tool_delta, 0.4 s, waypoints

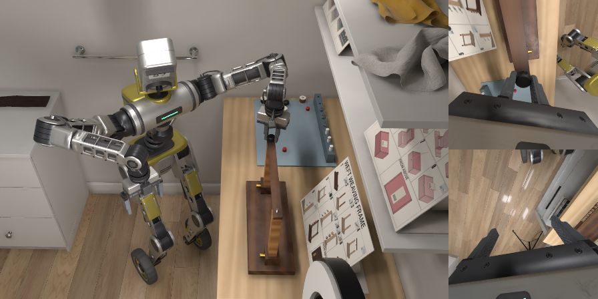R -268 1149 975, 0 100 0, 79 0 61, 110. L 177 1114 1259, 0 100 0, -92 0 39, 29. Base. Camera 1437, 0 68 73, 100 0 0

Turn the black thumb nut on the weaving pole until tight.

R500500501 L500499499500499600472 B500500500
